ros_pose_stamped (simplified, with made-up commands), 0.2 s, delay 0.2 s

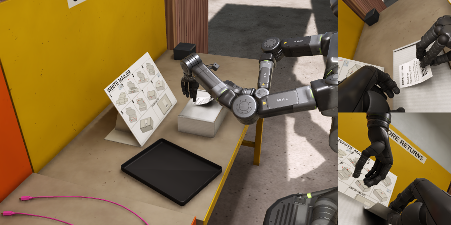R 547 9 925, 82 0 -57, 57 -9 82, 0, tips 15 40 124, 22 50 126, 5 52 124, -12 46 121, -27 49 109. L 614 93 954, -4 8 -100, -41 91 9, 26, tips 15 -26 125, 21 -67 126, 4 -67 125, -13 -68 122, -27 -69 109. Base. Camera 82 1525 1810, 36 -78 -52, -92 -39 -5
right_pose: {position: {x: 0.5468, y: 0.0094, z: 0.9252}, orientation: {x: 0.655, y: 0.597, z: 0.343, w: 0.311}}
right_gripper: {position: 0.0000}
right_thumb: {thumb_x: 0.0153, thumb_y: 0.0400, thumb_z: 0.1241}
right_index: {index_x: 0.0219, index_y: 0.0502, index_z: 0.1257}
right_middle: {middle_x: 0.0048, middle_y: 0.0519, middle_z: 0.1242}
right_ring: {ring_x: -0.0124, ring_y: 0.0459, ring_z: 0.1210}
right_little: {little_x: -0.0273, little_y: 0.0493, little_z: 0.1090}
left_pose: {position: {x: 0.6135, y: 0.0933, z: 0.9541}, orientation: {x: 0.212, y: -0.976, z: -0.045, w: 0.011}}
left_gripper: {position: 0.0259}
left_thumb: {thumb_x: 0.0149, thumb_y: -0.0262, thumb_z: 0.1245}
left_index: {index_x: 0.0207, index_y: -0.0671, index_z: 0.1255}
left_middle: {middle_x: 0.0043, middle_y: -0.0672, middle_z: 0.1252}
left_ring: {ring_x: -0.0130, ring_y: -0.0683, ring_z: 0.1221}
left_little: {little_x: -0.0272, little_y: -0.0694, little_z: 0.1093}
base: {forward: 0.0000, left: 0.0000, turn_left: 0.000}

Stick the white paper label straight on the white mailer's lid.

right_pose: {position: {x: 0.5403, y: 0.0085, z: 0.9055}, orientation: {x: 0.655, y: 0.597, z: 0.343, w: 0.311}}
right_thumb: {thumb_x: 0.0183, thumb_y: 0.0500, thumb_z: 0.1211}
right_index: {index_x: 0.0209, index_y: 0.0452, index_z: 0.1236}
right_middle: {middle_x: 0.0049, middle_y: 0.0473, middle_z: 0.1216}
right_ring: {ring_x: -0.0124, ring_y: 0.0458, ring_z: 0.1209}
left_pose: {position: {x: 0.6044, y: 0.0278, z: 0.9075}, orientation: {x: 0.177, y: -0.981, z: -0.078, w: 0.013}}
left_gripper: {position: 0.0258}
left_thumb: {thumb_x: 0.0150, thumb_y: -0.0261, thumb_z: 0.1246}
left_index: {index_x: 0.0207, index_y: -0.0674, index_z: 0.1253}
left_middle: {middle_x: 0.0043, middle_y: -0.0680, middle_z: 0.1252}
left_ring: {ring_x: -0.0126, ring_y: -0.0690, ring_z: 0.1219}
left_little: {little_x: -0.0275, little_y: -0.0697, little_z: 0.1094}
base: {forward: 0.0000, left: -0.0001, turn_left: 0.000}
